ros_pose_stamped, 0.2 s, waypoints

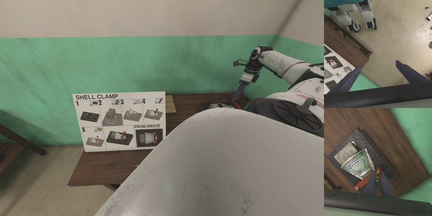R 86 -794 128, 0 0 -100, -6 -100 0, 17. L 461 191 307, 0 0 -100, 0 100 0, 128. Base. Head -52 44. Camera 121 -65 558, 44 -57 -69, -79 -62 0
right_pose: {position: {x: 0.0857, y: -0.7937, z: 0.1276}, orientation: {x: -1.000, y: 0.031, z: 0.001, w: 0.001}}
right_gripper: {position: 0.0170}
left_pose: {position: {x: 0.4605, y: 0.1905, z: 0.3075}, orientation: {x: 0.001, y: -1.000, z: 0.000, w: 0.000}}
left_gripper: {position: 0.1280}
base: {forward: 0.0000, left: 0.0000, turn_left: 0.000}
head: {pan: -0.907, tilt: 0.768}

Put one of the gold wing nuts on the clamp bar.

right_pose: {position: {x: 0.0879, y: -0.7933, z: 0.1223}, orientation: {x: -1.000, y: 0.031, z: 0.000, w: 0.003}}
right_gripper: {position: 0.0000}
head: {pan: -0.898, tilt: 0.768}
